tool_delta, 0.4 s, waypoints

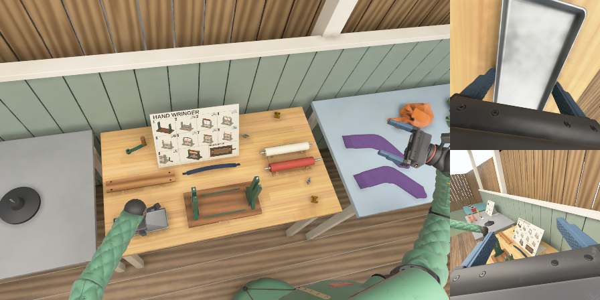R 613 820 495, -90 7 43, 42 -13 90, 110. L -240 1441 349, 0 100 0, 25 0 -97, 100. Base. Camera 1462, 9 89 46, 100 -10 0

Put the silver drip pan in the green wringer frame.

R500500501500500500500 L500502484500500500494 B500500500
